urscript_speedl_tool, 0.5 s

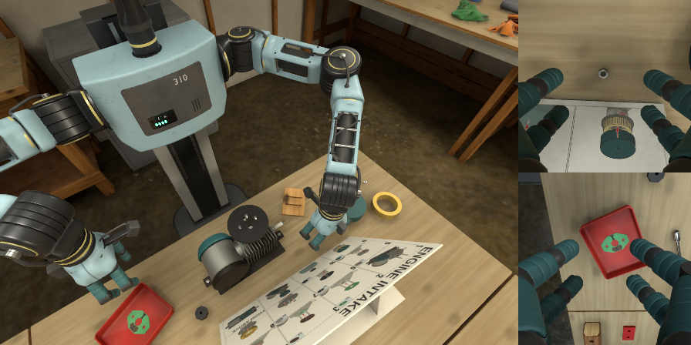R -310 507 150, 0 100 0, 54 0 -84, 41, tips 18 -29 131, 19 29 131, -19 28 131, -19 -29 131. L 130 675 294, 0 100 0, 84 0 55, 63, tips 19 38 124, 19 -41 127, -19 -41 126, -19 42 127. Base. Camera 723, -5 79 61, 100 7 0

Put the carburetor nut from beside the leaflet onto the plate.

speedl(in_tool([0.000, 0.000, 0.000, 0.00, 0.00, 0.00]), a=5) # right
rq_move(160) # right
set_thumb([0.000, 0.000, 0.000]) # right
set_index([0.000, 0.000, 0.000]) # right
set_middle([0.000, 0.000, 0.000]) # right
set_ring([0.000, 0.000, 0.000]) # right
speedl(in_tool([0.021, -0.002, 0.020, 0.00, 0.00, 0.00]), a=5) # left
rq_move(203) # left
set_thumb([0.000, -0.033, -0.014]) # left
set_index([0.000, 0.034, -0.021]) # left
set_middle([0.000, 0.032, -0.018]) # left
set_ring([0.000, -0.034, -0.021]) # left
set_base([0.000, 0.000, 0.000])
